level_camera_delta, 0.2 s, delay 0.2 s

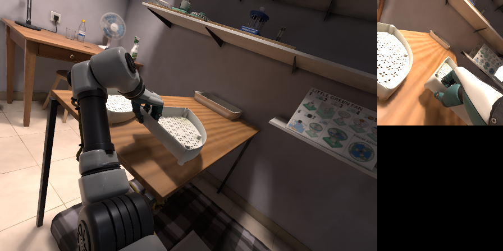R -63 235 534, 16 95 26, 50 -31 81, 0, tips 16 40 124, 21 52 126, 3 50 124, -12 48 121, -27 48 109. Base. Head -49 1. Camera 1073, 14 35 93, 93 -38 0

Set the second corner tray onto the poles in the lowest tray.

R501500500500500500500t504531484i498479490m501494496r501497499l500500500 B500500445
